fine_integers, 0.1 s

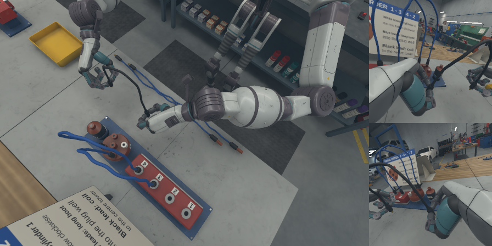R 872 -189 134, -2 74 -68, 100 3 0, 2, tips 24 42 134, 27 73 135, 9 56 78. L 870 4 133, 1 -73 -68, -100 -1 0, 3, tips 24 -42 133, 27 -73 135, 9 -56 78. Base. Camera 994 231 719, -31 -16 -94, -64 77 8
87210,-18947,13429,-17044,-17534,-7491,210,2400,4169,13370,2678,7286,13549,895,5552,7843,87028,369,13251,17523,-17301,7651,258,2378,-4163,13300,2678,-7302,13512,888,-5621,7831,0,0,0

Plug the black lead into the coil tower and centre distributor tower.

87281,-17744,14367,-16528,-16744,-8218,0,2552,5274,12818,2926,6144,12896,896,5533,7842,87415,-765,14153,16737,-16775,8368,0,2547,-5198,12841,2875,-6243,12960,890,-5631,7833,10,-17,1
